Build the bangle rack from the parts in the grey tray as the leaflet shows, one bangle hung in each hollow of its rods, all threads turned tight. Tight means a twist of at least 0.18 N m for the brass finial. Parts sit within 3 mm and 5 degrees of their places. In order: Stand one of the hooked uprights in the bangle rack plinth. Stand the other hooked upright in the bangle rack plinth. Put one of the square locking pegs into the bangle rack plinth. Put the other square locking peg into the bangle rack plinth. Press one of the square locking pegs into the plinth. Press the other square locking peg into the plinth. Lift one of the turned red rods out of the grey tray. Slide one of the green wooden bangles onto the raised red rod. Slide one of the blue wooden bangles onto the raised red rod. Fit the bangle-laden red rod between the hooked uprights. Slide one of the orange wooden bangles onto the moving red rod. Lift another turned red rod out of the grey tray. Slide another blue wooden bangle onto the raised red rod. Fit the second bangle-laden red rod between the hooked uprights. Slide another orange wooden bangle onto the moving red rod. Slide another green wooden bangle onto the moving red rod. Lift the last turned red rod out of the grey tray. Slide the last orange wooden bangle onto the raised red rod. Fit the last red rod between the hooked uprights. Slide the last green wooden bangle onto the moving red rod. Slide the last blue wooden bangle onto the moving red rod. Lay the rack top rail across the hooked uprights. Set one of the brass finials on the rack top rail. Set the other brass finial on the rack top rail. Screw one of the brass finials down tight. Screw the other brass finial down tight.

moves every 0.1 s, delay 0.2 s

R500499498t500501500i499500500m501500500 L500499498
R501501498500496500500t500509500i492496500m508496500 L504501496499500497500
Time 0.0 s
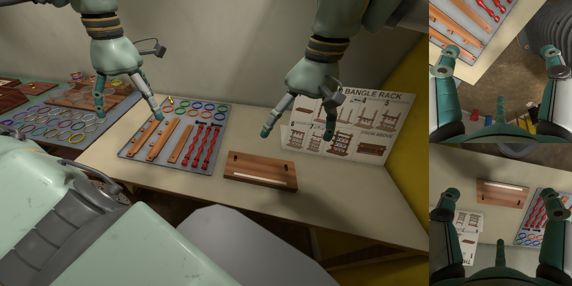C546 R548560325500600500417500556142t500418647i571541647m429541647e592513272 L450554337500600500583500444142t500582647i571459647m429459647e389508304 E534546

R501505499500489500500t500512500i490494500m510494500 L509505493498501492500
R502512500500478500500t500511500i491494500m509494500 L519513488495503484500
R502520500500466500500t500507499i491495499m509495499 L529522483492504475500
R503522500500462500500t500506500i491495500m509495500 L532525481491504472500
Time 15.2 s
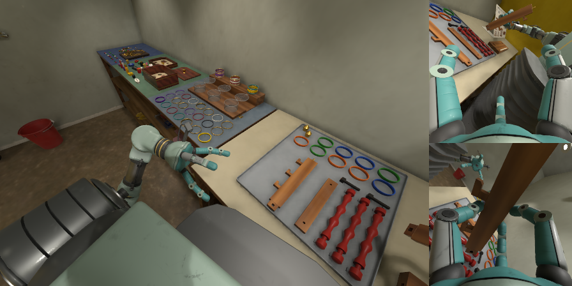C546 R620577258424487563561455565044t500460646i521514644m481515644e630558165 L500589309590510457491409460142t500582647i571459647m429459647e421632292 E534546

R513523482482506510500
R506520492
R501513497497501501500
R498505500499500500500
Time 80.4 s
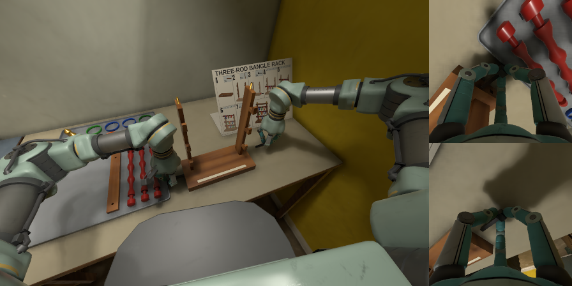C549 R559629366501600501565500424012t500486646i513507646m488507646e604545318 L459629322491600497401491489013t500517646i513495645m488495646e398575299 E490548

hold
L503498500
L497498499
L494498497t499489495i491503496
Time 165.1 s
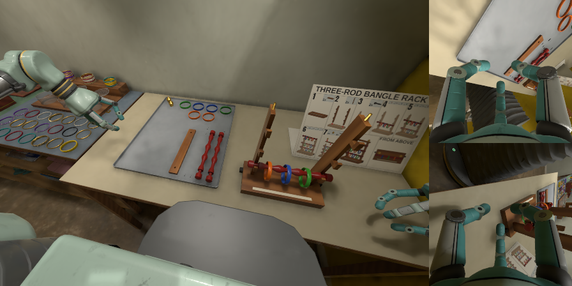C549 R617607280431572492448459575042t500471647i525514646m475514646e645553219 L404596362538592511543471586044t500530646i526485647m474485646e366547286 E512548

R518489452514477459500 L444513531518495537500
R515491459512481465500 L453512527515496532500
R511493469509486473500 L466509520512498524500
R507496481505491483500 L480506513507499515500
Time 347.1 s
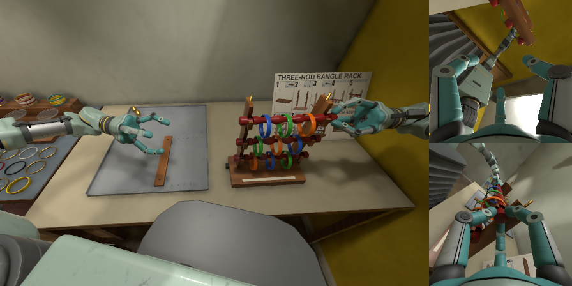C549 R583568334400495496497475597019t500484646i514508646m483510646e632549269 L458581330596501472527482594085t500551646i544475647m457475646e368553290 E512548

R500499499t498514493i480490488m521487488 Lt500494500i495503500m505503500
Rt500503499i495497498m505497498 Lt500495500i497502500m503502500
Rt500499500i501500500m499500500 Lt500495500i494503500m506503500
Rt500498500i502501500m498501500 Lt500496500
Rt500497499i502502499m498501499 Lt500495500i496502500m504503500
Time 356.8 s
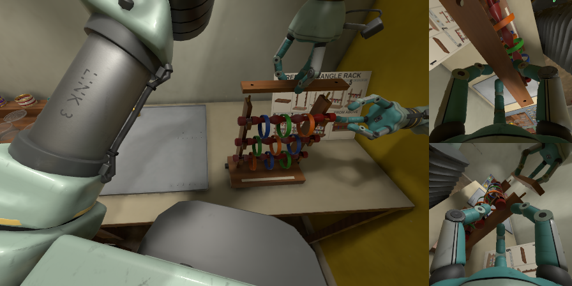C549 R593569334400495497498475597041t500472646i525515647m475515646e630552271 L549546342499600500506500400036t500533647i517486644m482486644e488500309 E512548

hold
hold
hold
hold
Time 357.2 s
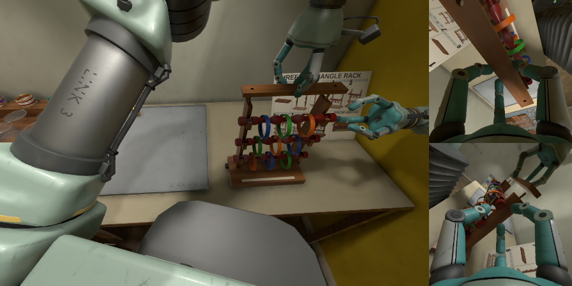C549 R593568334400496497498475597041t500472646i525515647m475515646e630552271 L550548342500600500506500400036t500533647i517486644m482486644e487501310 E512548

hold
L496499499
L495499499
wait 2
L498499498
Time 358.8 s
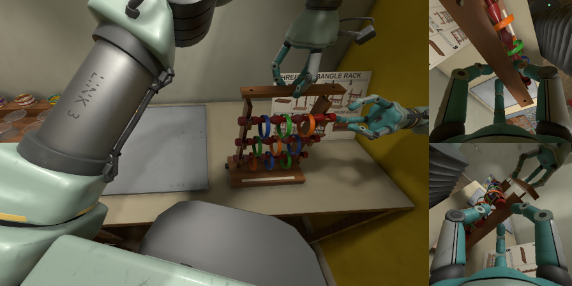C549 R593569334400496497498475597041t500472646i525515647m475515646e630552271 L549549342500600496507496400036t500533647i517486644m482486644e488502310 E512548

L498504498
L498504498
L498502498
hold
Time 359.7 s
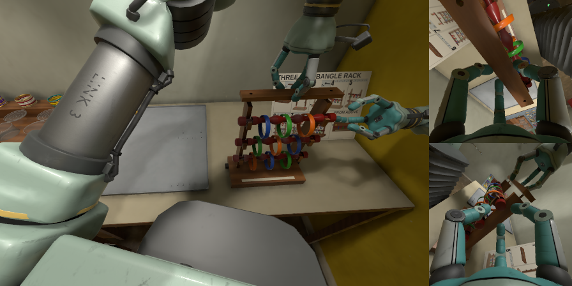C549 R593568334400496497498475597041t500472646i525515647m475515646e630552271 L549551342500600495507495400036t500533647i517486644m482486644e487503312 E512548

L498506498
L498506498499500500500
L498505499
hold
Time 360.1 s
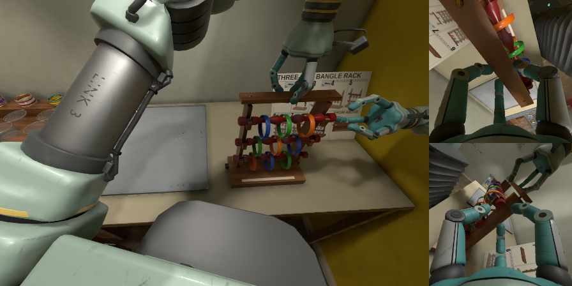C549 R593568334400496497498475597041t500472646i525515647m475515646e630552271 L549553342499600495507495400036t500533647i517486644m482486644e487504312 E512548

L498500498
hold
hold
hold
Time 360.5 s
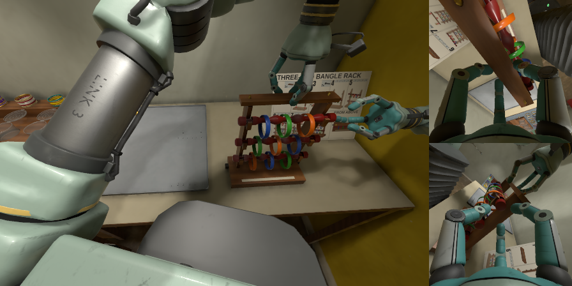C549 R593568334400496497498475597041t500472646i525515647m475515646e630552271 L549554342499600494507494400036t500533647i516486644m482486644e487505313 E512548

Rt500502500i497498499m502498500 Lt500494498i498503499m502503499
Rt500509497i488493495m511493496 Lt500499500i499500500m501500500
Rt500503499i496498499m503498499 Lt500501500i501499500m499499500
Rt500509497i488493496m511494496 Lt500503500i503499500m497499500
Rt500496502i505503503m495503503 Lt500504500i504499500m496499500
Lt500506499i511496501m490496501
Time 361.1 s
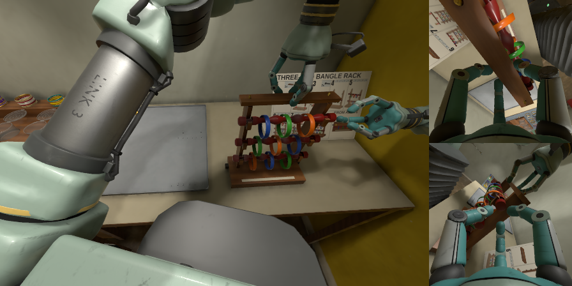C549 R593568334400496497498475597027t500477645i518510644m482511644e630552271 L549554342499600494507494400037t500535647i516485644m482485644e487505313 E512548

Rm493504503 Lt500503500i512496502m489497502
R498498497 Lt500499500i510497502m491498502
R498498489 L498494498t500498500i506499501m494499501
R499498479 L497488498i504500501
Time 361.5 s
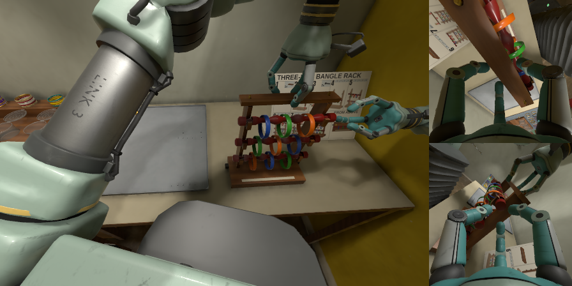C549 R593569334400496497498475597035t500474646i522513647m478513647e630552271 L549554342499600494507494400053t500540647i526482645m474482645e487505313 E512548

R501499461501499500500 L495478497500499499500
R501497447502499499500 L490471495500498499500
R497492444506497495500e521488451 L476469492500494497500
R489484451511494489500e514480460 L460471490501490496500
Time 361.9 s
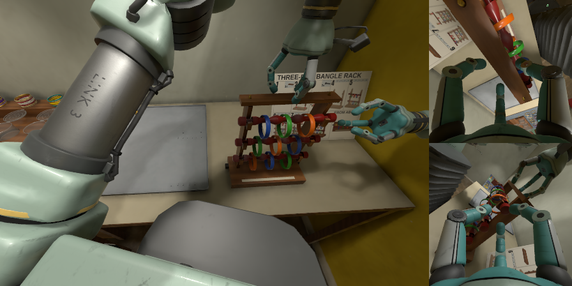C549 R594568328400495496498475597037t500474647i523513647m477513647e634551264 L549551342500600494507494400059t500538647i532481647m468481646e487503312 E512548

R478475469519489480500 L442477487500486493500
R468467484526485473500 L431482485500484492500e410481510
R462460495531483468500 L425484483499482491500e404486504
R459457498534481466500 L424484481499481491500
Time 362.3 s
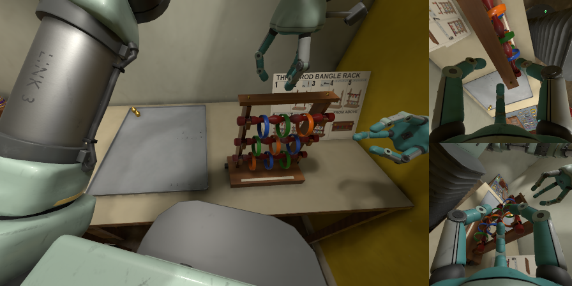C549 R591565311401508490488464592037t500473647i523513647m477513647e640544248 L537541340505600495517494402059t500538647i532481647m468481646e470495314 E512548

R459455499535481465500 L424484479499480491500
R459455498535480465500 L424484479500480491500
R458455498536481465500 L426484480500481491500
R457456498536481465500 L430485482499482492500
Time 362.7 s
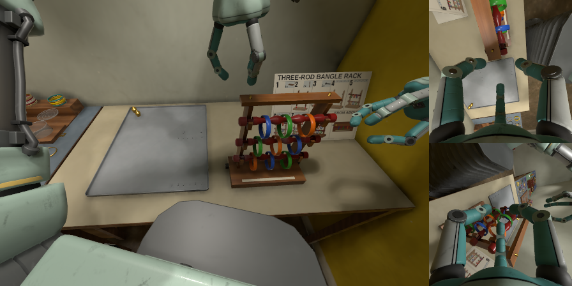C549 R579552309417552482450444566037t500473647i523513647m477513647e637528250 L512536333517598497538490408059t500538647i532481647m468481646e436491313 E512548

R458458498534482466500 L443488486499486493500
R461462498531483469500 L459492489499490496500
R469470498525486475500 L477495494500494498500
R479478498519490482500
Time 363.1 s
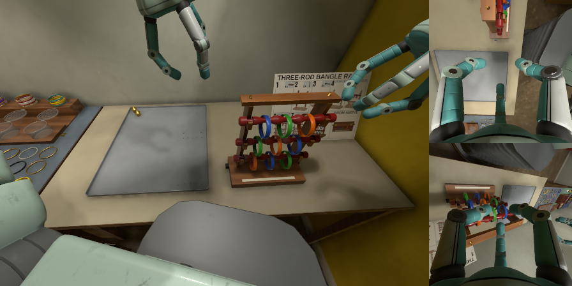C549 R565538310451587497416453526037t500473647i523513647m477513647e628508253 L488530328528596502556485419059t500538647i532481647m468481646e408495305 E512548

R490488498510494490500
hold
R500498499501499500500
hold
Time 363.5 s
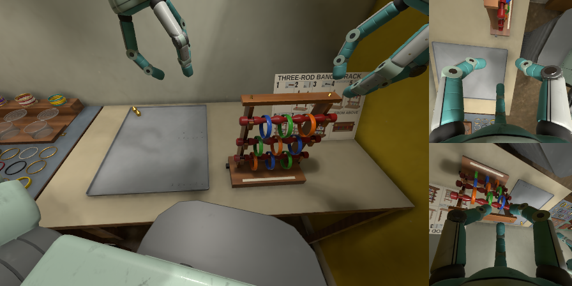C549 R557529310474595515404473503037t500473647i523513647m477513647e619495253 L482529327530595504560484422059t500538647i532481647m468481646e402497303 E512548

L500499498
B500500501
B499505509
B497514525
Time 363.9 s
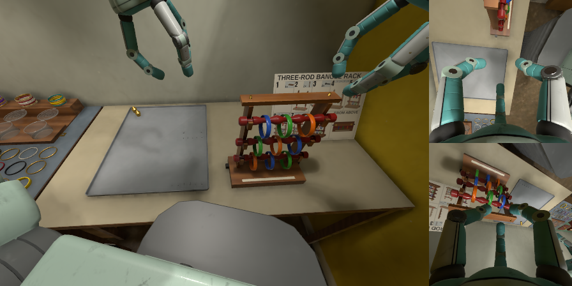C549 R557529310474595516404473502037t500473647i523513647m477513647e619495253 L482529327530595503560484422059t500538647i532481647m468481646e402497302 E512548

B494523543
B491529556
B490533562
B491532560
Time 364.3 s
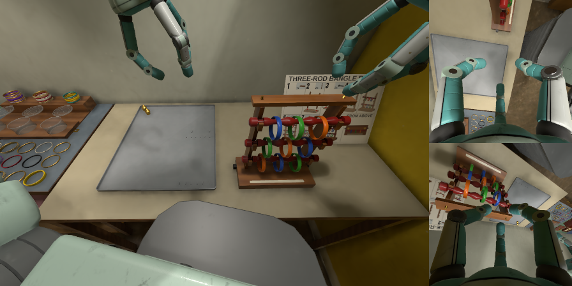C549 R556529310473595516404472502037t500473647i523513647m477513647e616495253 L482529326529596504560485422059t500538647i532481647m468481646e399497302 E512548

B492527550
B494519535
B497509517
B500506512
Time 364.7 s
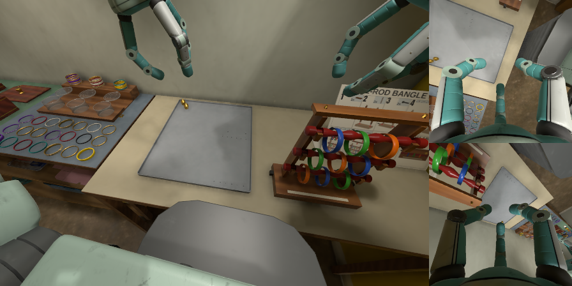C549 R557529310474595515404474502037t500473647i523513647m477513647e621495252 L482530326531595503560483422059t500538647i532481647m468481646e404496302 E512548

B500511524
B500521542
B499529556
B498534561
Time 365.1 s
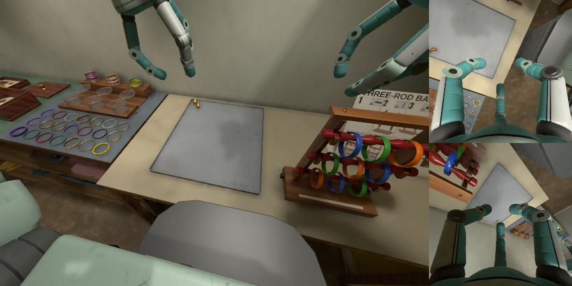C548 R557530310473595516404472502037t500473647i523513647m477513647e617495253 L483529327529596504560485422059t500538647i532481647m468481646e400496303 E512548

B498533560
B499527550
B499518535
B499508517
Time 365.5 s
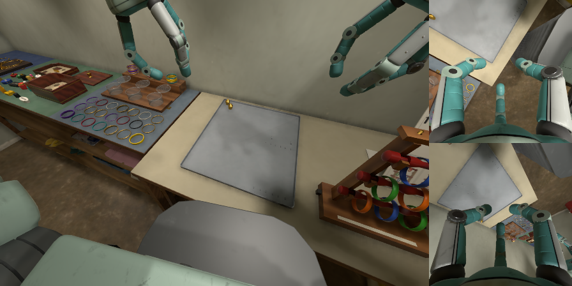C549 R556529310474595515404474502037t500473647i523513647m477513647e620494252 L481530326531595503560483422059t500538647i532481647m468481646e403497301 E512548

B501505512
B504511524
B507521542
B508529556
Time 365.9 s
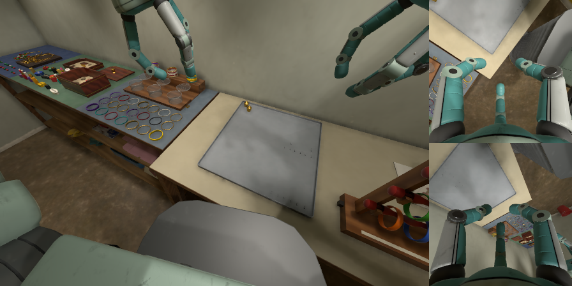C549 R558529310474595516404473502037t500473647i523513647m477513647e620495253 L483529326530595504560484422059t500538647i532481647m468481646e403496303 E512548

B508533562
B508532561
B507527552
B505518537
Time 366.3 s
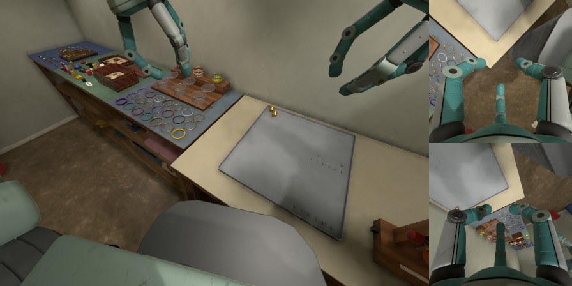C549 R555529311474595515404473502037t500473647i523513647m477513647e617494253 L481530327530595503560484422059t500538647i532481647m468481646e400497302 E512548

B502508519
B503504512
B507509522
B513517541
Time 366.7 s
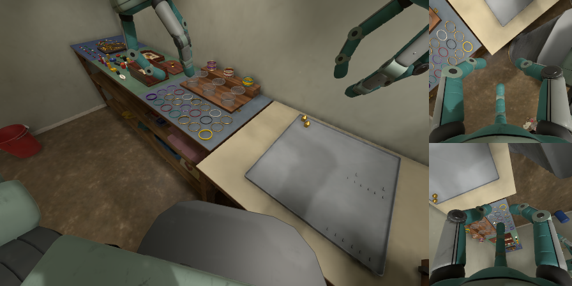C549 R557529310474595516404474502037t500473647i523513647m477513647e621495252 L483529326530595503560484422059t500538647i532481647m468481646e404496302 E512548

L491502506499500499500 B517524555
B519528562
L494500501 B518528561
B515523552
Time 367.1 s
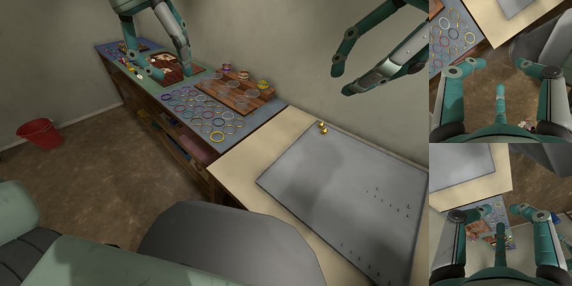C548 R556529311473595516404472502037t500473647i523513647m477513647e616495255 L481529327529596504560485422059t500538647i532481647m468481646e399497304 E512548

B511516537
B505507519
B505502512
B512503522
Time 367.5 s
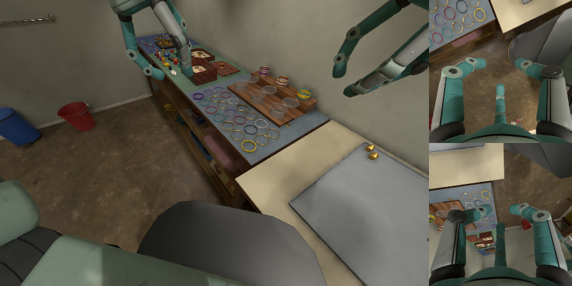C549 R557529309474595515404474502037t500473647i523513647m477513647e621495251 L482530326531595503560483422059t500538647i532481647m468481646e404496301 E512548

B523508541
B530512555
B534514561
B533513558
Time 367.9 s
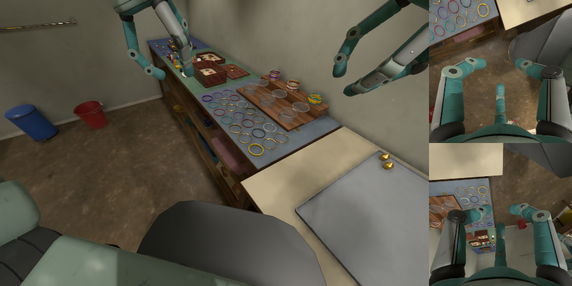C548 R557529311473595517404472502037t500473647i523513647m477513647e617495256 L482529327529596504560485421059t500538647i532481647m468481646e401497306 E512548

B527510548
B517507532
hold
hold
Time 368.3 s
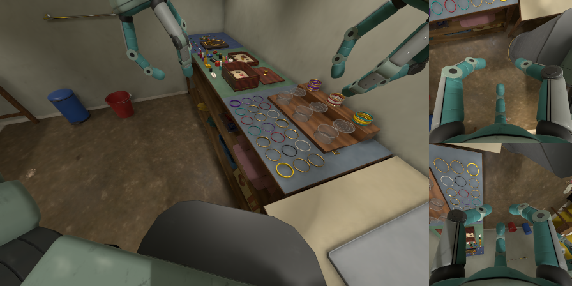C549 R557530310474595515404473503037t500473647i523513647m477513647e620495250 L482530326530595502560483422059t500538647i532481647m468481646e403496300 E512548

hold
hold
hold
hold
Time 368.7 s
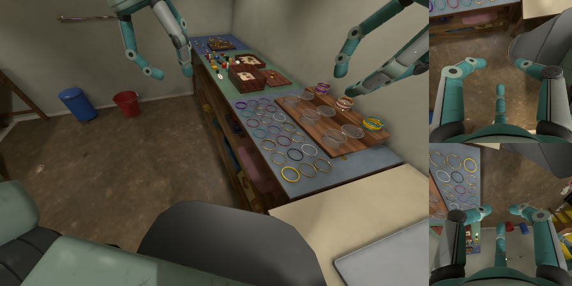C548 R557529309474595516404473502037t500473647i523513647m477513647e619495253 L482529326530595504560484422059t500538647i532481647m468481646e402496303 E512548

hold
R499498497
Re498497499
hold
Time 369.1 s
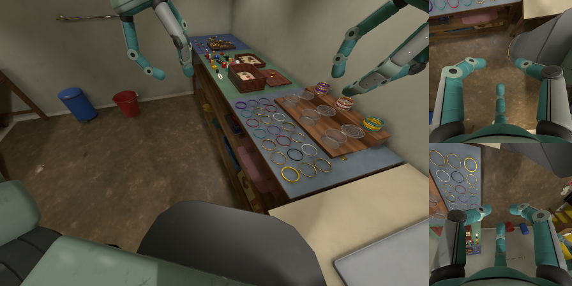C549 R557529310474595515404473502037t500473647i523513647m477513647e619495253 L482530327530595503560483422059t500538647i532481647m468481646e402497302 E512548

hold
hold
E497500
E479500
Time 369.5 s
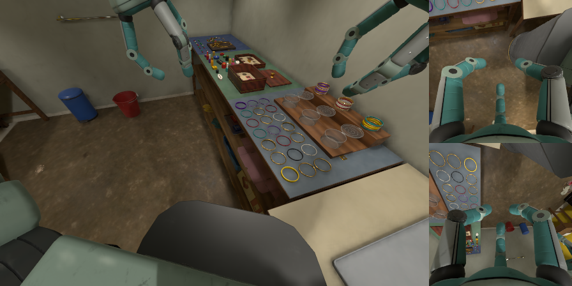C549 R557529310474595516404473502037t500473647i523513647m477513647e618494253 L482529326530595503560484422059t500538647i532481647m468481646e402497303 E512548

E448500
E414500
E389500
E382500
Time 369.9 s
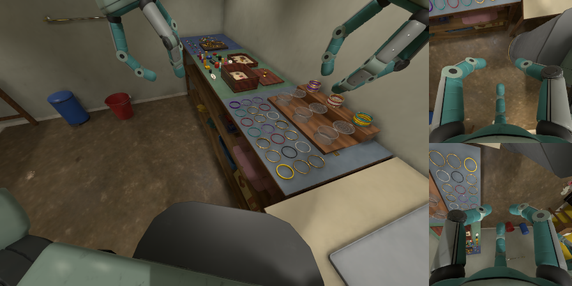C549 R550529314473595514404473495037t500473647i523513647m477513647e616494261 L475530325530595505566484426059t500538647i532481647m468481646e397497295 E508548

E393500
E423500
hold
hold
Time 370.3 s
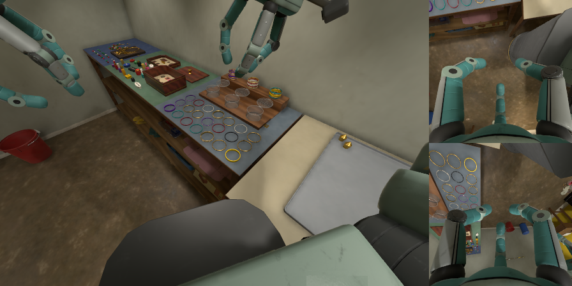C549 R507529328469595500416473452037t500473647i523513647m477513647e590494310 L435529303524595518592484464059t500538647i532481647m468481646e379497242 E481548

hold
hold
hold
hold
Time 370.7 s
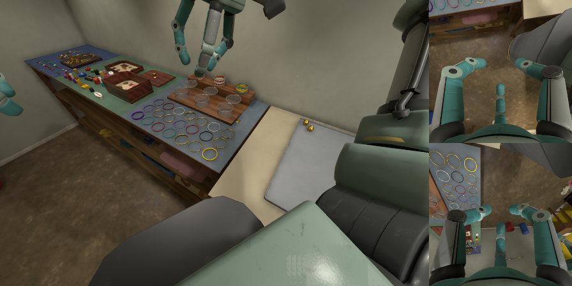C549 R493529328470595495424473440037t500473647i523513647m477513647e577494323 L425529293521595522596484478059t500538647i532481647m468481646e378497223 E472548

hold
R503503507500499501500
R506509517500499502500
R512519534501497505500
R517526547501497506500
R522534556501496507500
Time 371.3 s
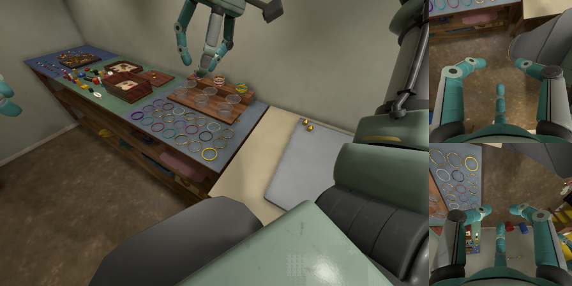C549 R493531332469595495425472440037t500473647i523513647m477513647e578496324 L425530293521595522596484478059t500538647i532481647m468481646e379497223 E472548

R526538557501497506500
R530542555502499504500
R533544551503500502500
R537546547503501501500
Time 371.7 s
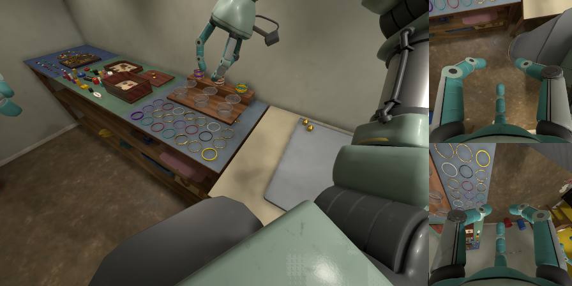C549 R501544351461592494431467436037t500473647i523513647m477513647e585508329 L425530293521595522596484478059t500538647i532481647m468481646e378497223 E472548

R540547543503501500500
R544547538503502498500e519526499
R547548534502503496500e518523497
R550547530502503495500e518521495
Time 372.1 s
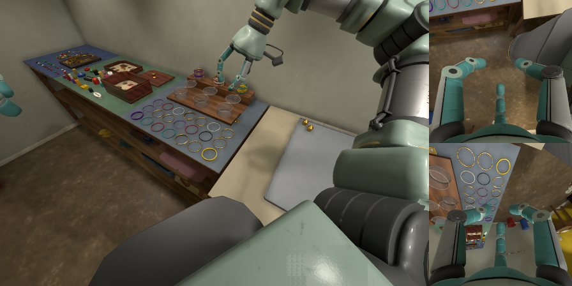C549 R514561369460592497431468436037t500473647i523513647m477513647e593520330 L425529293521595522596484478059t500538647i532481647m468481646e378497223 E472548

R553547526502503494500 L500499498
R556545521502503493500
R558544516502503492500
R560542512501502491500
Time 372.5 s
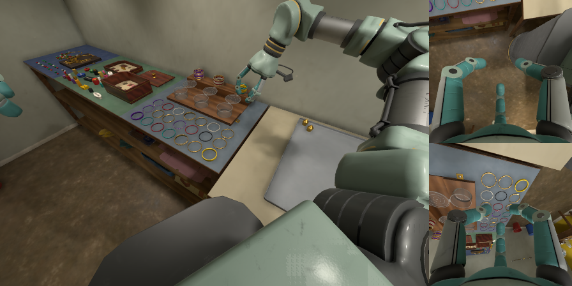C549 R532578380465594500427473437037t500473647i523513647m477513647e600528329 L425530293521595522596484478059t500538647i532481647m468481646e378497223 E472548

R562541509501502491500
R563538505500502490500
R565536501500502489500e516522489
R567532496499502488500e517521486
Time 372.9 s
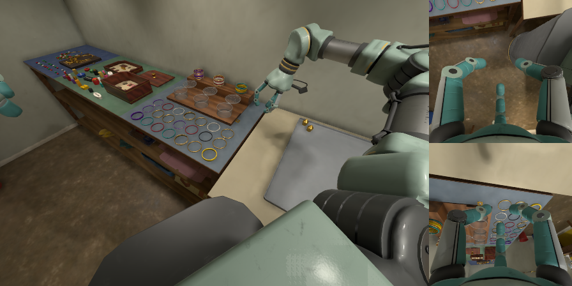C549 R554594385475597502423481439037t500473647i523513647m477513647e607536325 L425530293521595522596484478059t500538647i532481647m468481646e378497223 E472548

R569529494499501487500
R569527495499501487500
R569527498499501488500
R568526506499501491500
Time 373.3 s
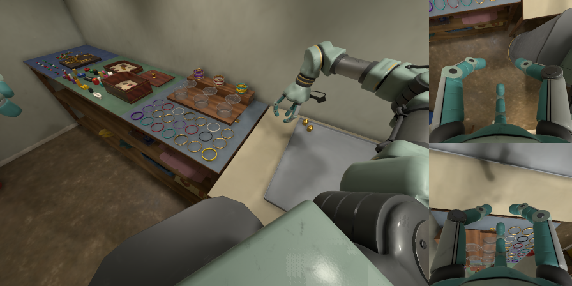C549 R579606384489599501420492441037t500473647i523513647m477513647e614543319 L425529293521595522596484478059t500538647i532481647m468481646e378497223 E472548

R566525515
R562523523500500497500
R557520526
R545515523
